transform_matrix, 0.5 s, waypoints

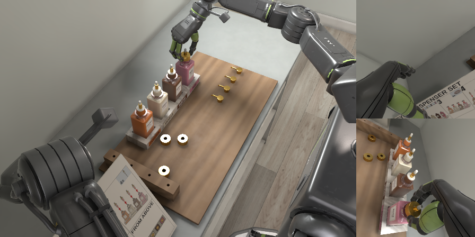R 593 -327 160, 0 0 -100, 45 89 0, 27, tips 14 26 123, 23 68 124, 5 69 124, -10 40 61, -21 40 55. L 467 354 411, 0 0 -100, -100 0 0, 96, tips 15 12 123, 21 -106 124, 4 -106 125, -13 -107 122, -28 -104 102. Base. Camera 158 455 920, 32 -54 -78, -86 -51 -1
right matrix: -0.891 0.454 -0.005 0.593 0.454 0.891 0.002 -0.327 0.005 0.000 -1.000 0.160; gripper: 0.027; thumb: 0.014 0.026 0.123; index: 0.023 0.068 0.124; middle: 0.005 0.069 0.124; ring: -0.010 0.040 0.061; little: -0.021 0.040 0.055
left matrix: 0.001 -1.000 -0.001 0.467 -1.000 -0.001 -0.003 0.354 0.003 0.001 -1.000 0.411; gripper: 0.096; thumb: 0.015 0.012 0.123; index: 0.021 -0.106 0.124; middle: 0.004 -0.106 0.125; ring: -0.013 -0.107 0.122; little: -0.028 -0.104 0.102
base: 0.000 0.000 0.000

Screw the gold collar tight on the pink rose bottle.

right matrix: -0.244 0.970 -0.007 0.593 0.970 0.244 0.006 -0.327 0.007 -0.005 -1.000 0.159; gripper: 0.012; thumb: 0.017 0.051 0.115; index: 0.022 0.055 0.121; middle: 0.005 0.056 0.120; ring: -0.010 0.041 0.057; little: -0.021 0.041 0.052
